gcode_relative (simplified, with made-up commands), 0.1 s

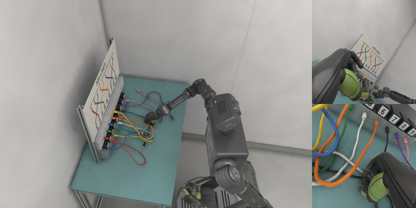R 445 -375 -1, 4 11 -99, 92 -39 0, 0, tips 17 38 107, 19 53 108, 7 44 66, -9 40 59, -21 40 53. L 208 180 250, 8 -99 9, -87 -11 -49, 17, tips 17 -25 106, 17 -69 108, 6 -44 75, -10 -40 66, -21 -39 59. Base. Camera 370 875 1746, 1 -64 -77, -100 0 -2

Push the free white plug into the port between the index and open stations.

T1 G91 G1 X-0.2 Y0.4 Z0.6
T2 G91 G1 X0.0 Y0.0 Z0.0 A0.0 B0.0 C0.0 S17.0
